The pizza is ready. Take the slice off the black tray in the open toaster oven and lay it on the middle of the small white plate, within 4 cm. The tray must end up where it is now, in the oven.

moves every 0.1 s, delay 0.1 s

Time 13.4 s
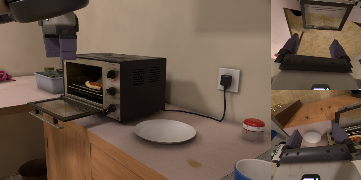C512 R454511413500600500439500579094e473478335 L423504497500600500561500421094e355470541

hold
R499501503501502500500 L495499503
R498503509502505500494 L488497508
R495506517504508500500 L480494514
R493509524506512499490 L475492518
R492511529507516499500 L472491520
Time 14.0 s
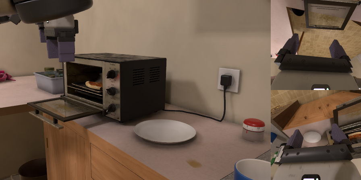C512 R453513418500600504446497584084e474478337 L417503500500600500561500421094e351470543

R491512531508517499496 L471491520
R491512532508517500500 L471491520
R491512532508517500496e505500527 L471492519
R492511532508517499500 L474493517
R492511532508517499495 L479494514
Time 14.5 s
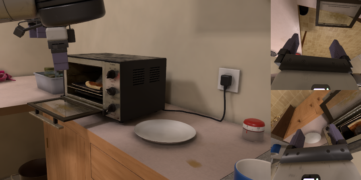C512 R449519434504599516474485595076e477479350 L402498511500600500561500421094e334471548

R492511531508518499500 L487496509
R492511531508518499496 L495498504
R492511532509517499500
R492511532508517499496
R491511531508517499500
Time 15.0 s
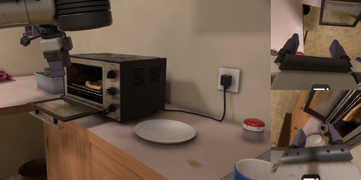C512 R444525450513595528504472596063e479481365 L398497514500600500561500421094e327471550

R492511531508518500496e498503533
R492512531508518500500e498505532
R492511531508517499495
R492511531508517499500
R492511531508517499496
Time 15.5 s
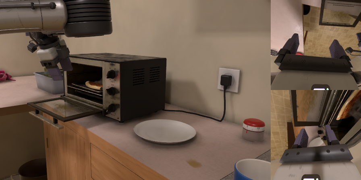C512 R440531467524591534533459585054e478484383 L398497514500600500561500421094e327471550

R493511530508517499500
R492511531508517499495
R494513532508518499500
R497515535508517499500
R507518535507514499500
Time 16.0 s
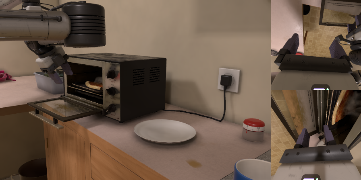C512 R437537483537585537556448564045e473491402 L398497514500600500561500421094e327471550

R517520534504508499500
R522519527502504500500
R519514518501501500500
R512508509
hold
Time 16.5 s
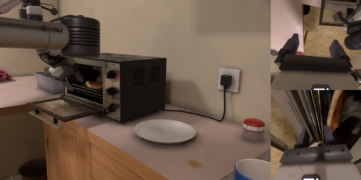C512 R444546497542583537562444555045e468498411 L398497514500600500561500421094e327471550

hold
hold
hold
R504502504
R508505507500501500500
R509509508
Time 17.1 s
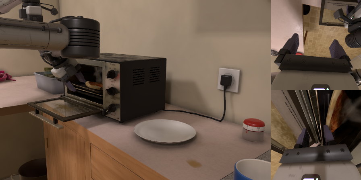C512 R446547498542583537562444555045e468498411 L398497514500600500561500421094e327471550

R508511507
R505512504
R502511502
R500508500
R499505499
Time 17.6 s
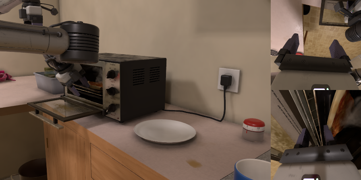C512 R449552501542583537563444554045e467502412 L398497514500600500561500421094e327471550

R496503497
R493501494
R488500489
R484500486
R481501483
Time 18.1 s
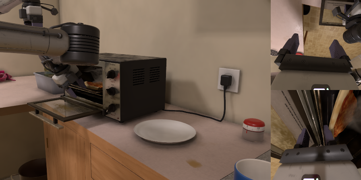C512 R445553497542583537563444554045e468503412 L398497514500600500561500421094e327471550

R480501483
R483501485e501498499
R486500488
R492499493
R496497497500500500491
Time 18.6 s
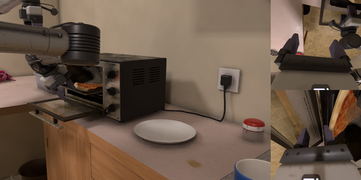C512 R437553490542583537562444554045e468502410 L398497514500600500561500421094e327471550

R501491501
R504484503499500501479
R509480506498501502500
R511480507497502504500
R513487506494503508500
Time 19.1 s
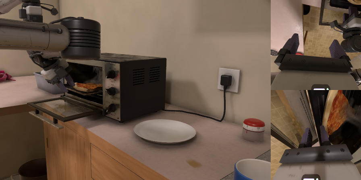C512 R439547491541584535564446555024e469499410 L398497514500600500561500421094e327471550

R514496505491504510500
R513502504492504510500
R509503503494503508500
R505502501496501505500
hold
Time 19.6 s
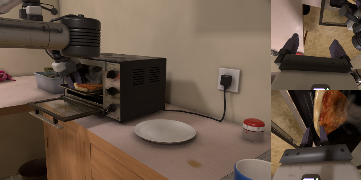C512 R445545494529593522574464556024e469498411 L398497514500600500561500421094e327471550

R500500500500500500500
hold
hold
R504505502501499499500
R506509504501498498500
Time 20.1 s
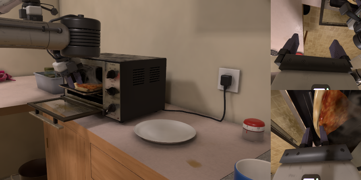C512 R445545494528593522574464556024e468498411 L398497514500600500561500421094e327471550

R506509503501499498500
R504505503
R504502503
R503501503500500500497
R502502502
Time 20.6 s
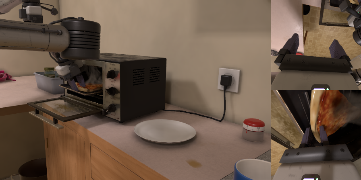C512 R447548495530592523573462557024e468499411 L398497514500600500561500421094e327471550

R501503500
R500503500500500500497
hold
R500502500500500500497
hold
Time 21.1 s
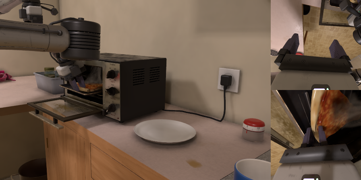C512 R448549496530592524573462557017e468500411 L398497514500600500561500421094e327471550

hold
R498498498500500500497
R496494496
R491492492501500498500
R486491488503499495497
R483494486507497491500
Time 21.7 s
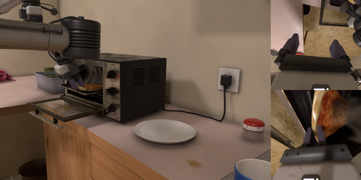C512 R446547494531592524572461557015e469498410 L398497514500600500561500421094e327471550

R483497486510496489497
R485501487508497491500
R488503489504499495517
R493504494
R497502498
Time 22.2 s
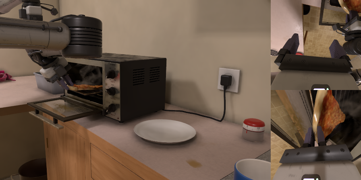C512 R438546487542583536563444554013e470498408 L398497514500600500561500421094e327471550

hold
hold
hold
hold
hold
R500500500502500498500
